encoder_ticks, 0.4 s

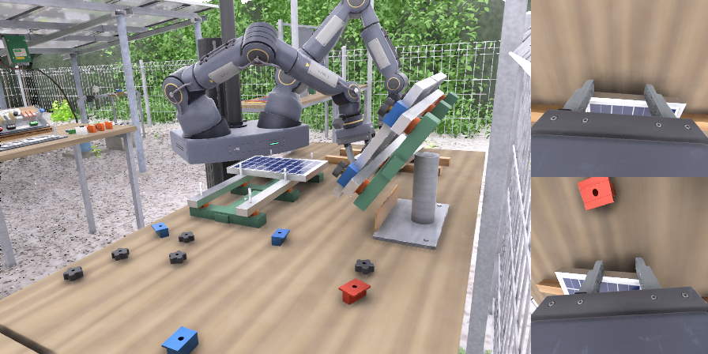R joints -33 81 32 73 -71 54 -26, 416 249 32, 23 12 -97, -84 -48 -26, 50. L joints 44 27 -8 111 -22 27 -93, 296 492 36, 0 2 -100, 87 48 1, 80. Torso joints 578. Base. Camera 1373 -524 362, -87 40 -29, 43 90 -5
1673,2968,2409,2882,1237,2658,1755,50,2546,2357,1962,3309,1802,2361,988,80,578,0,0,2048

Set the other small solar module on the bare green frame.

1682,2962,2407,2892,1238,2648,1758,50,2571,2358,1977,3298,1817,2372,961,80,578,0,0,2048
